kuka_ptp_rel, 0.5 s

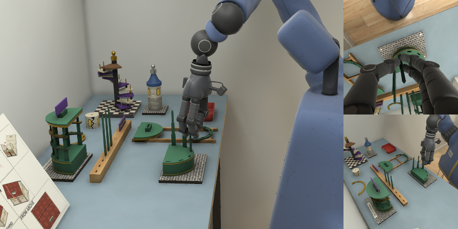R joints 143 23 -96 134 -60 36 120, 439 52 919, 11 10 -99, -3 99 10, 0, tips 0 -13 176, 15 8 176, -15 12 178. Torso joints 332. Base. Camera -379 1403 1543, 52 -79 -34, -84 -54 -4

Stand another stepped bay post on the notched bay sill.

PTP_REL {A1 0.29, A2 0.11, A3 0.22, A4 -0.32, A5 -0.21, A6 0.58, A7 -0.24}
GRIP(18.1)
SET_thumb({thumb_x 0.0, thumb_y -3.1, thumb_z 1.0})
SET_index({index_x 0.0, index_y 5.3, index_z 1.9})
SET_middle({middle_x 0.0, middle_y 1.0, middle_z 0.4})
